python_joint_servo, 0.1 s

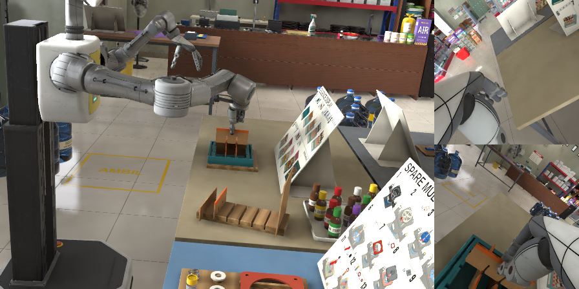R joints 76 52 -67 102 108 -50 -28, 639 -49 118, 0 13 -99, 9 99 13, 0, tips 18 45 133, 18 57 135, 7 49 68, -11 47 60. L joints 1 73 34 133 78 -97 33, 453 500 246, 0 0 -100, -100 0 0, 104, tips 9 10 133, 25 -112 135, 7 -113 135, -11 -113 131. Torso joints 631. Base. Camera 447 -1812 655, 7 94 -32, 100 -5 7
right.servo_j([1.319, 0.910, -1.172, 1.774, 1.884, -0.873, -0.480])
right.gripper.move(0.000)
right.move_thumb(0.018, 0.045, 0.133)
right.move_index(0.018, 0.057, 0.135)
right.move_middle(0.007, 0.049, 0.068)
right.move_ring(-0.011, 0.047, 0.060)
left.servo_j([0.022, 1.276, 0.601, 2.317, 1.362, -1.700, 0.568])
left.gripper.move(0.104)
left.move_thumb(0.009, 0.010, 0.133)
left.move_index(0.025, -0.112, 0.135)
left.move_middle(0.007, -0.113, 0.135)
left.move_ring(-0.011, -0.113, 0.131)
torso.move(0.631)
base.move(0.000, 0.000, 0.000)

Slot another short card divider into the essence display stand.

right.servo_j([1.304, 0.907, -1.185, 1.778, 1.868, -0.849, -0.488])
right.move_thumb(0.022, 0.081, 0.113)
right.move_index(0.026, 0.022, 0.113)
right.move_middle(0.007, 0.048, 0.068)
left.servo_j([0.024, 1.279, 0.602, 2.316, 1.365, -1.701, 0.569])
torso.move(0.630)
